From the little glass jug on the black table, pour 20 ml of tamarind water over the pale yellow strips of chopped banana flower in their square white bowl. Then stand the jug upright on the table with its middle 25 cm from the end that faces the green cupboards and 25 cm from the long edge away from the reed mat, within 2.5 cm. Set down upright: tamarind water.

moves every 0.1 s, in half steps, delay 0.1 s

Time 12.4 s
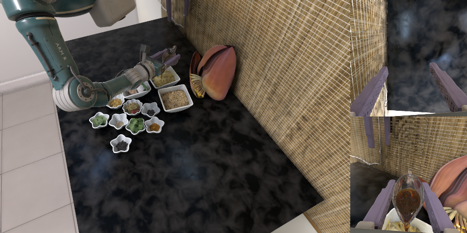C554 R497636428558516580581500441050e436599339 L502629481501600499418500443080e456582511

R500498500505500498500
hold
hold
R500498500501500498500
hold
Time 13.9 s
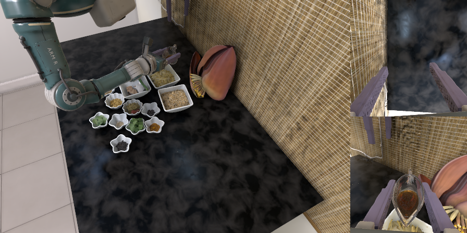C554 R496637430555530578582500442050e427605345 L502629481500600499418500443080e456582511

R507512494471502518500
R504510495473502519500
R499510497473502519500
R499510497475502518500
R499508497482500512500
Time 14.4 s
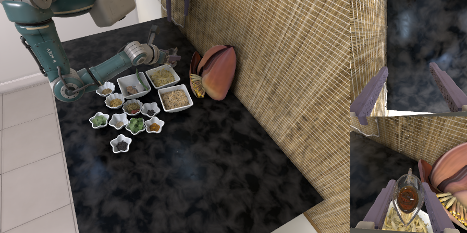C554 R497640429548557566581500441050e422609357 L502629481501600499418500443080e456582511

R501504498488500508500
Re512498498
hold
hold
hold
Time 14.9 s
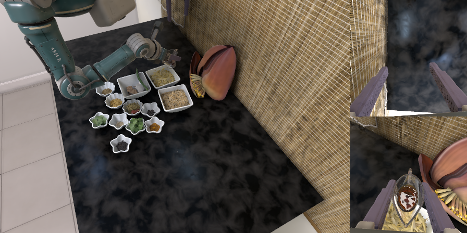C554 R497641429545565561581500441050e425609360 L502629481501600499418500443080e456582511

hold
hold
R499498487499502502500
R499494470497504503500
R499490444493510506500
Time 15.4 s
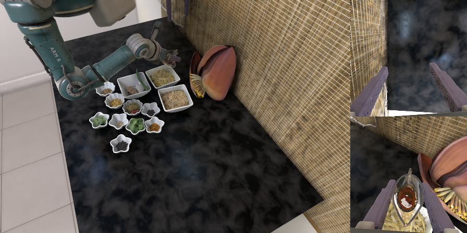C554 R497640427545565561580500440050e425609359 L502629481501600499418500443080e456582511

R499486422490516509500
R501490403487522512500
R502496393484526513500
R502500389489530511500
R500504388493534506500
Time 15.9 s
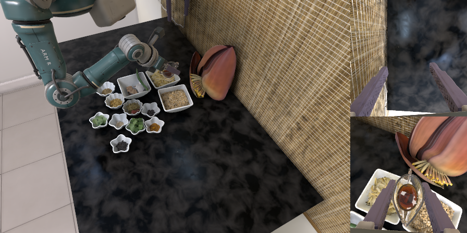C554 R497638403549575545568500427050e422607350 L502629481501600499418500443080e456582511

R498508387497534503500
R498506387497536501500e450482469
R498506387500536500500e449482477
R498506387500538500500e454482481
R498506387498538499500
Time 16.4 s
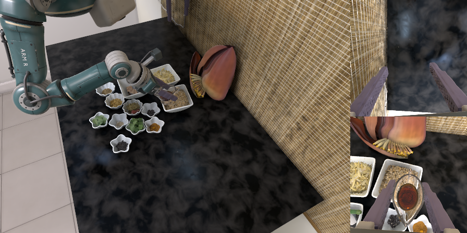C554 R496639373558577527541501409050e410602340 L502629481500600499418500443080e456582511

R498506389498538499500
R496508388500538500500
R496508388500536500500
R495510386499536502500
R496514388497534501500
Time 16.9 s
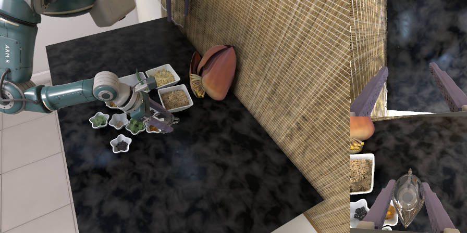C554 R494641343564577506509501400050e401598337 L502629481501600499418500443080e456582511

R495522390498532499500
R494528394498530499500
R492530397500526500500
R494532403500522500500
R496536419498518499500
